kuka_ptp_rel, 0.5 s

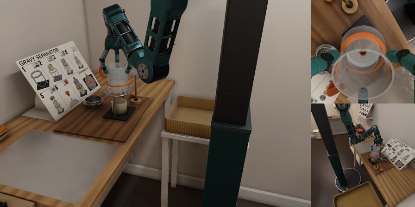R joints 30 9 124 -23 -99 -153, 369 -217 229, 1 0 -100, -38 93 0, 83, tips 0 -50 152, 43 25 152, -44 25 152. Torso joints 844. Base. Camera -90 771 589, 25 -86 -44, -96 -28 1

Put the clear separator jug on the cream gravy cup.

PTP_REL {A1 -0.01, A2 -1.18, A3 -1.60, A4 0.13, A5 2.56, A6 1.10}
GRIP(68.2)
